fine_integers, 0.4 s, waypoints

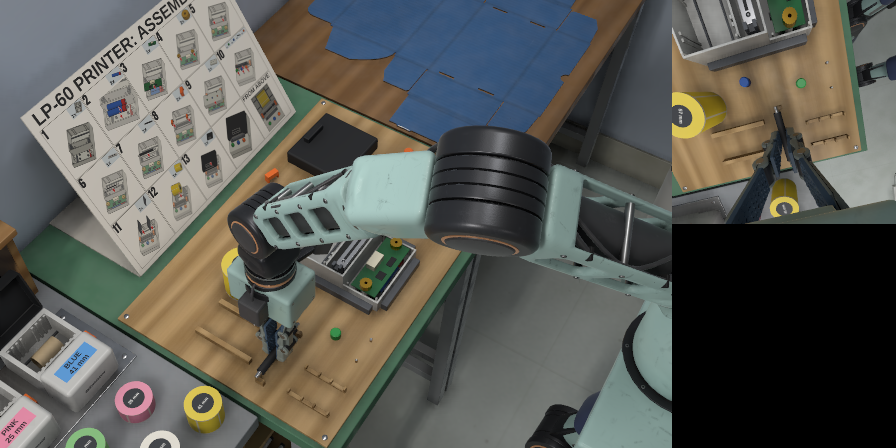R 507 164 41, 1 0 -100, -100 1 -1, 11. Base. Camera 120 628 1093, 32 -52 -79, -85 -53 0
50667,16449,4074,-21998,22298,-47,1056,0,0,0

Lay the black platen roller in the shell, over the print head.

50535,10175,8366,-22341,22634,728,17,-2,-1,0
